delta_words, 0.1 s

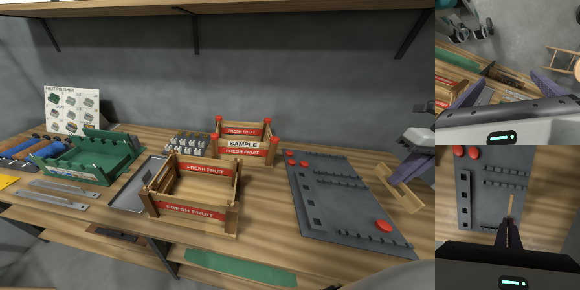R 543 348 285, 1 100 0, 98 -1 -21, 5. L -463 228 77, 0 100 0, -94 0 -34, 128. Base. Camera 525, 0 60 80, 100 0 0

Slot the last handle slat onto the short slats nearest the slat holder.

R left 54 up 6 away 2 tipleft 1 close 5 L right 0 tipaway 0 B500500500
